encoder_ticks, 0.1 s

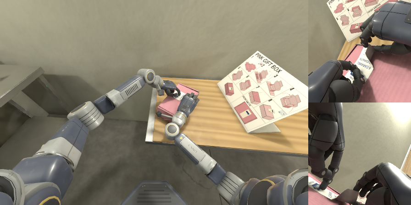R joints 40 19 -82 90 -79 -76 90, 563 -201 878, 73 -50 -47, 39 -26 88, 14, tips 11 32 124, 21 61 126, 4 61 126, -13 62 122, -28 64 110. L joints 5 68 -66 53 80 -53 -31, 605 -101 852, 6 -15 -99, -38 91 -16, 0, tips 33 -78 94, 24 -104 123, 5 -40 64, -10 -38 59, -22 -37 55. Torso joints 507. Base. Head 0 49. Camera 111 1 1366, 66 0 -75, 0 -100 0
2507,2268,1112,3073,1143,1180,3067,14,11,32,124,21,61,126,4,61,126,-13,62,122,-28,64,110,2104,2819,1297,2655,2959,1442,1692,0,33,-78,94,24,-104,123,5,-40,64,-10,-38,59,-22,-37,55,507,0,0,2048,2047,2603

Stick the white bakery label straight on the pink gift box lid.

2508,2269,1113,3073,1144,1182,3066,14,11,33,124,21,61,126,4,61,126,-13,62,122,-27,63,110,2085,2825,1273,2662,2950,1451,1728,0,33,-78,94,25,-102,123,5,-40,63,-10,-38,59,-21,-37,55,507,0,0,2048,2048,2603
